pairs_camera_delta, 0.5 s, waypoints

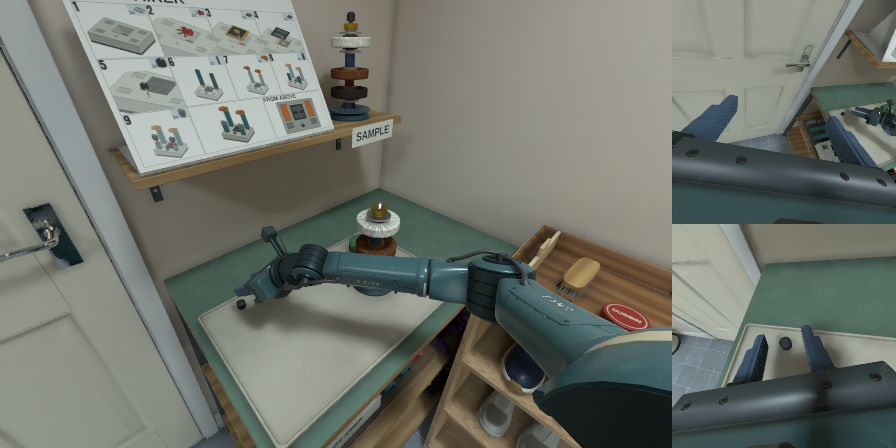R -197 135 663, -73 29 61, 46 -45 77, 43. L -530 100 74, -24 -5 97, 95 -21 23, 110. Base. Head -27 32. Camera 552, 0 -85 -53

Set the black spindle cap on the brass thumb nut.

R: position x=-12 y=+4 z=+5 rotation rx=+2.5 ry=-3.2 rz=-1.2 | L: position x=+0 y=+0 z=+0 | base forward=+0 left=+0 turn_left=+0.0
